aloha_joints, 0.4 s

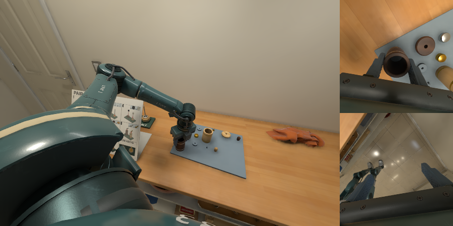R joints 134 4 110 78 41 83 110, 390 -546 1254, 0 0 -100, 0 -100 0, 110. L joints 96 61 -122 109 -105 69 127, 416 334 943, 4 16 -99, 97 -26 0, 51. Torso joints 500. Base. Head 47 37. Camera 89 63 1442, 55 58 -60, 73 -68 0
[1.681, 1.061, -2.130, 1.908, -1.825, 1.211, 2.222, 0.47, 2.345, 0.068, 1.915, 1.353, 0.724, 1.442, 1.920, 1.00, 0.500, 0.000, 0.000, 0.000, 0.819, 0.645]

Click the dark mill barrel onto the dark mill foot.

[1.697, 1.070, -2.122, 1.919, -1.814, 1.230, 2.217, 0.38, 2.346, 0.068, 1.914, 1.354, 0.724, 1.442, 1.920, 1.00, 0.500, 0.000, 0.000, 0.000, 0.817, 0.645]
